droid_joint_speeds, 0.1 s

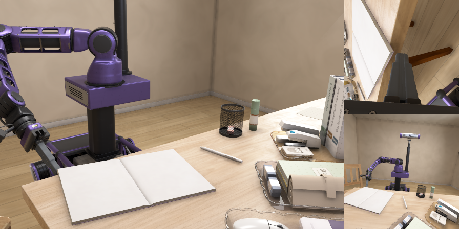R joints 120 86 64 115 -47 22 -152, 362 -328 746, 76 24 -61, -58 -18 -79, 0. Torso joints 56. Camera 1202 -590 1193, -74 59 -32, 61 79 2

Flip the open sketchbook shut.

[-0.22, -0.07, -0.03, -0.03, 0.00, -0.15, 0.15, 1.00, 0.000]
